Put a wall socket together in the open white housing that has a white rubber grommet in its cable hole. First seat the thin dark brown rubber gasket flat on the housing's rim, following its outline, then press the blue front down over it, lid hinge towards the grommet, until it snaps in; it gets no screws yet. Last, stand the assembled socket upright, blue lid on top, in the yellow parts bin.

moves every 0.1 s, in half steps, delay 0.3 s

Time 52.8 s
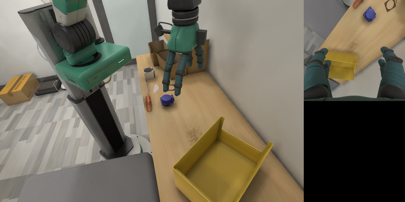C542 R516567349500600500560500580126t518426647i518574647m482574647r482426647e463462383

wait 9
R499500503t500501500i500499500m500499500r500501500
R497504521500494500500t500512500i500488500m500488500r500512500
R497510546500488500500
R496516583500480500500t500511499i500489499m500489499r500511499
R495522610500472500500t500507499i500490499m500490499r500510499
R491524629500468500500t500506500i500489500m500489500r500511500
R490528635500466500500t500505500i500488500m500488500r500512500
R490526635501466502500t500506500i500488499m500488499r500512499
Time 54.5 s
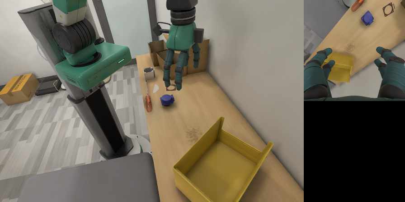C542 R516568357500600500554500584107t518438647i518561647m482561647r482438647e462461387

R492528634503466501500t500507500i500488495m500488495r500512495
R492526631503468501500t500508500i500488489m500488489r500512489
R492524624502470499500t500509499i500487485m500487485r500513485
R493520599500478500500t500509496i500489489m500489489r500511489
R495514571502488499500t500509492i500489494m500489494r500511494
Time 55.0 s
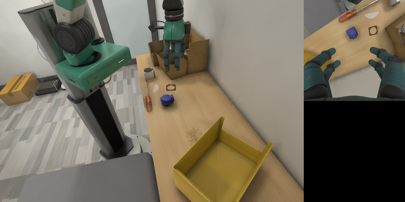C542 R514575390500600499528501596080t518448646i518544645m482544645r482456645e462458401

R498508536503496501500t500510489i500490498m500490498r500510498
Rt500512488i500489499m500489499r500511499
Rt500510492i500495500m500495500r500505500
R502500499500500500500t500508496i500495500m500495500r500505500
Rt500506499
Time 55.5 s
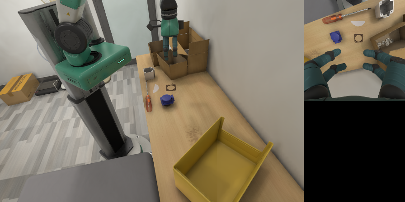C542 R512579412500600500512500599048t518463639i518526631m482526631r482474631e464458411

Rt500505499
Rt500508500
Rt500507497i500492496m500492496r500508496
R500502500t500502499i500496498m500496498r500504498
R500512500t500507496i500487494m500487494r500513494e500512500
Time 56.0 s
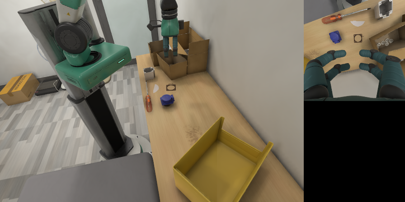C542 R513579412500600500512500599027t518476631i518519631m482519631r482481631e464458411

R500526500t500501501i500504502m500504502r500496502e499526498
R499540498e499540498
R500550500e503546501
R500556500e507550500
R500554500t500499501e506548501
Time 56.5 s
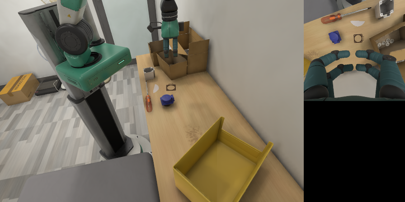C542 R513583412500600500512500599011t518484629i518512628m482512628r482488628e465463411

R500546500e500546500
R500542500e497544499
R500544500e497546499
R500548500e500546500
R500548500e500546500
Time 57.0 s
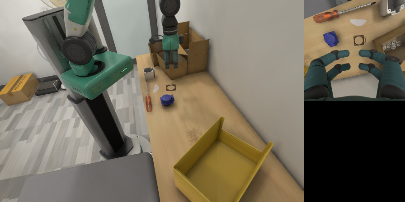C542 R512595412500600500512500599019t518482631i518518630m482518630r482482630e466473411

R500544500e500546500
R500542500e497544499
R500546500e500546500
R500546500e500546500
R500540500e496544501
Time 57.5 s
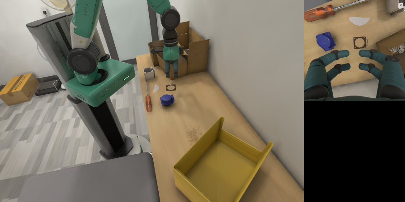C542 R512606412500600500512500599020t518482631i518518630m482518630r482482630e466484411

R500528500e490538500
R500516500e493522500
hold
hold
hold
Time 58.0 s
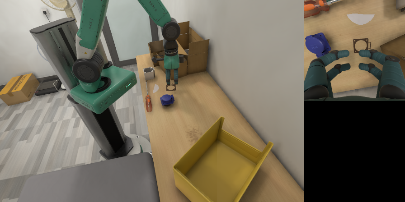C542 R512616412500600500512500599020t518482631i518518630m482518630r482482630e465495411

hold
hold
R503510501500498500500
R504524499
R507544500500496500500
R509558499500494500500
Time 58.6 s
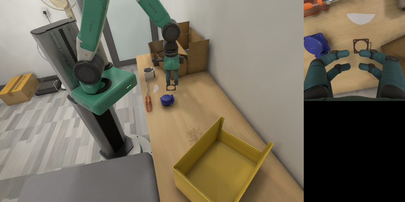C542 R512617412500600500512500599020t518482631i518518630m482518630r482482630e464496411

R506556498
R502544499
R500526500
R500514500
R500506500
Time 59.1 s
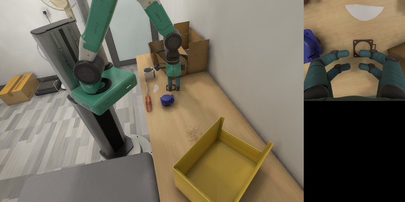C542 R514627412500600500509500600020t518482631i518518630m482518630r482482630e473501411

hold
hold
R500504500t500506499i500495500m500495500r500505500
Rt500506499
R500504500t500505500
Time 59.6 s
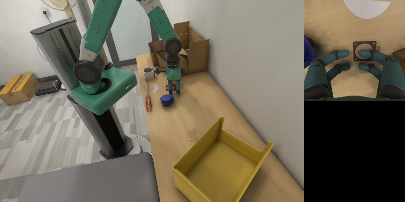C542 R514631412500600500509500600020t518482631i518518630m482518630r482482630e476503411

Rt500503500i500495500m500495500r500505500
Ri500496500m500496500r500504500
Rt500502500i500496500m500496500r500504500
Rt500503501i500496501m500496501r500504501
Rt500503501i500496501m500496501r500504501
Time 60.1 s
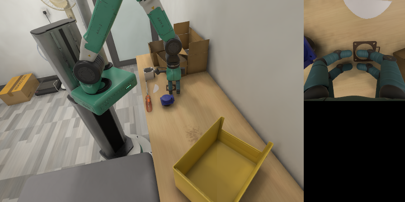C542 R514631412500600500509500600007t518488630i518512630m482512630r482488630e476503411

Rt500504501i500496501m500496501r500504501
R498502501t500504500i500496500m500496500r500504500
R494488502t500500499i500498499m500498499r500502499
R484472501t500503498i500494497m500494497r500506497
R461452503t500505496i500491494m500491494r500509494
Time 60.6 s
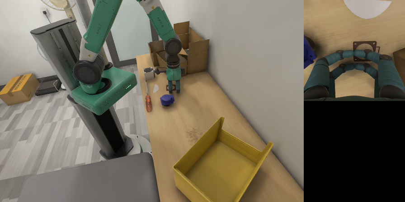C542 R514631412500600500509500600000t518492631i518507631m482507631r482493631e476503411

R438442506500504500500t500507496i500490494m500489494r500511494
R429446510500526500500m500490494r500510494
R433458512500552500500
R444472514501572502500
R452480515501580502500
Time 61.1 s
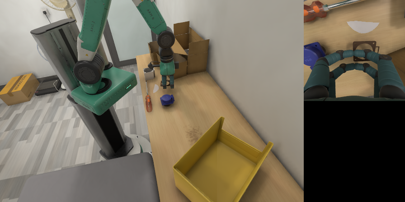C542 R505621413500600500511500599000t518493631i518506631m482506631r482494631e466497411

R459482518501582502500
R460484520500582500500
R464484525500584500500
R464486529500584500500
R464484536501580502500
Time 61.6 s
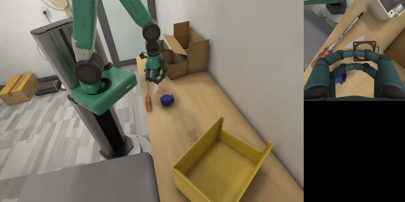C542 R492615417500600500567500574000t518493631i518506631m482506631r482494631e451490413

R462482548501570502500
R458478570500546500500
R458478584
R466482579
R478488556
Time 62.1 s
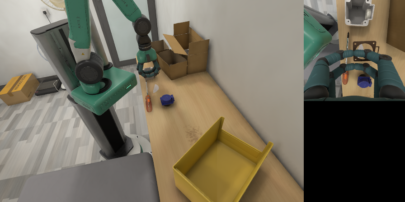C542 R483611426500600500598500518000t518493631i518506631m482506631r482494631e441487415

R491494533
R497496517
R499500506
R498500501501500502500
hold
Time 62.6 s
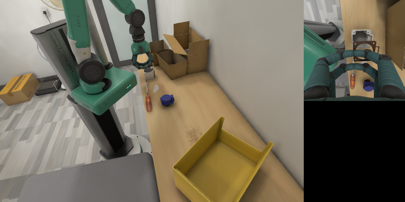C542 R477607440501600500599499514000t518493631i518506631m482506631r482494631e434486418

R500500500
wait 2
R499506506498500501500
R496514512495500503500
R494528516493500505500
R492538517493502505500
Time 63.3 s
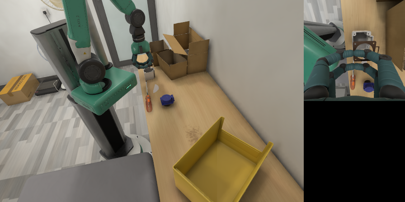C542 R477607441500600500599500514000t518493631i518506631m482506631r482494631e434486418

R495540511
R497534507
R498522501
R500512500
R504506499
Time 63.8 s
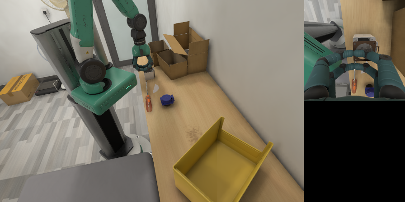C542 R475614444497600496599504513000t518493631i518506631m482506631r482494631e442489424

R506502501
R505500504
R502500506
R501502504
R499504503
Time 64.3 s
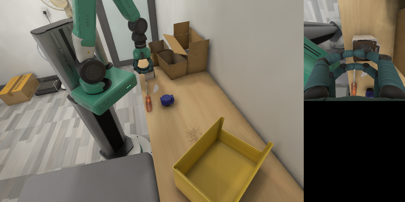C542 R476618444497600496599504513000t518493631i518506631m482506631r482494631e445490426

hold
hold
hold
Rt500503498i500494497m500495497r500505497
R500498500t500499500i500499500m500499500r500501500
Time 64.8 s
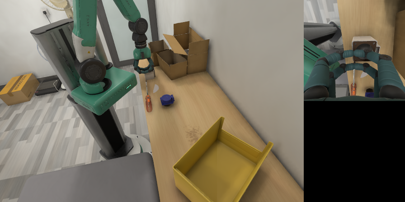C542 R476618445497600496599504513000t518493631i518506631m482506631r482494631e446490427

R500496500t500498500i500502500m500502500r500498500
R502492499t500492500i500509500m500509500r500491500
R502472496t500481500i500521500m500520500r500480500
R505452487500498500500t500478500i500524500m500524500r500476500
R518434456502496499500m500518500r500482500
R534434426503488498500
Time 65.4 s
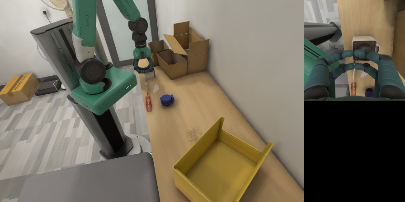C542 R476617445497600496599504513002t518490631i518508631m482508631r482492631e445490427

R542450409503462498500
R540476410503434498500
R540494413503418498500
R540502413503414498500
R540506413502414499500
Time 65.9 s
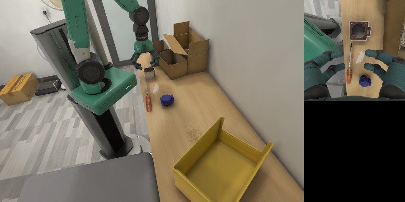C542 R482604433499600498597502524048t518468631i518532631m482531631r482469631e434486416

R540510413500414500500
R541514411497414499500
R540518413497412499500
R539524415497414499500
R538530421500418500500
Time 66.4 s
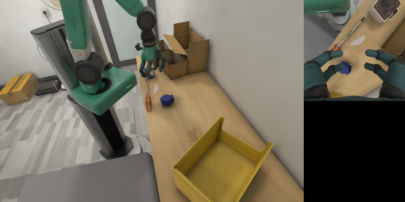C542 R492604409500600501552499586048t518468631i518532631m482531631r482469631e441487409

R530534434500438500500
R523532448497462499500
R513524469497484499500
R507514488
R502506499
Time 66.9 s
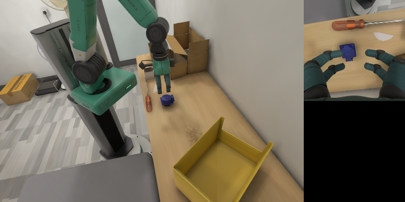C542 R501610391499600501493499600048t518468631i518532631m482531631r482469631e452491402

hold
R500500500
hold
hold
R499510498
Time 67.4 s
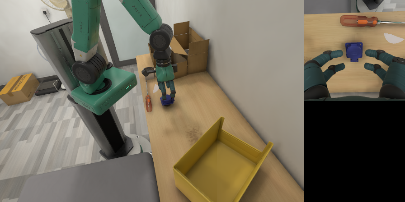C542 R503613387500600500486500599048t518468631i518532631m482531631r482469631e456492400

R499522498
R499538498
R498548501
R500546500
R500532500
R500516500
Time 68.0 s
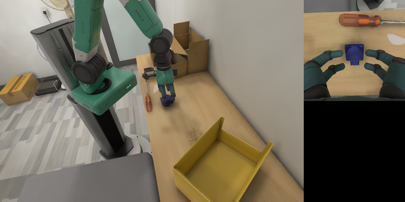C542 R502618387499600500486500599048t518468631i518532631m482531631r482469631e459494399

hold
hold
hold
R500500500t500505500i500495500m500496500r500504500
R500502500
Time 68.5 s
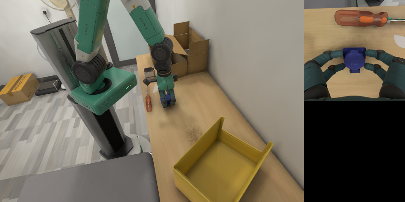C542 R502624387500600500486500599048t518468631i518532631m482531631r482469631e465497398

Rm500495500r500505500
Rt500505500i500494500m500495500r500505500
Ri500494500m500495500r500505500
Rt500504500m500495500r500505500
Ri500494500m500495500r500505500
Rt500502500i500499500m500495500r500501500
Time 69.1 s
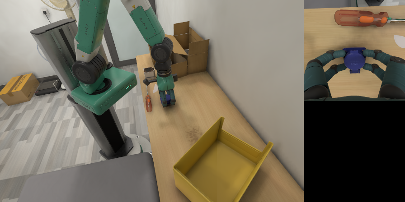C542 R502624387500600500486500599035t518474631i518526631m482526631r482474631e465497397

Rt500498499i500498499m500499499r500501499
R500498500t500500498i500495497m500496497r500505497
R499482506t500503498i500491496m500493496r500510496
R496464515i500493497r500508497
R489442541t500503499
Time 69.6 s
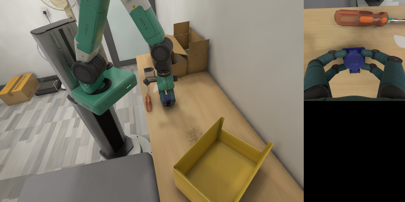C542 R502624387500600500486500599030t518476631i518522631m482522631r482476631e465497398

R481432568i500493497r500508497
R473432596
R469442611i500492497r500509497
R467458619t500503498i500491496m500493497r500510496
R466472625t500504498i500490496m500492497r500511496
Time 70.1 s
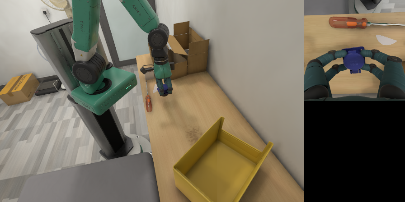C542 R500613397500600500486500599029t518477630i518521630m482521630r482477631e455492403

R466486627503498501500r500511495
R467494629
R467500626
R471504617
R475510592
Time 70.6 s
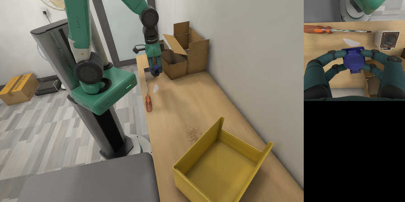C542 R492604427500600499486501599028t518477630i518521630m482521630r482477631e441487414

R482512566
R489510537
R494508516
R498504504500500500500
R501502502
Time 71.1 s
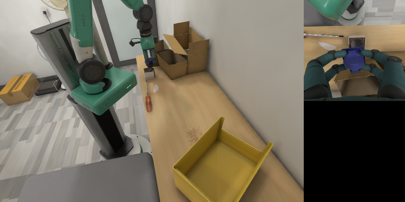C542 R485606450500600500485500599028t518477630i518521630m482521630r482477631e441488423

hold
hold
hold
R493502500495504503500
R487506502488510508500
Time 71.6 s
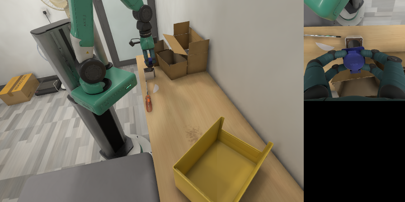C542 R485607451500600500485500599028t518477630i518521630m482521630r482477631e441488424

R486518505485516510500
R486526505487518509500
R490532500492512506500
R493532497
R495528496
R495520496
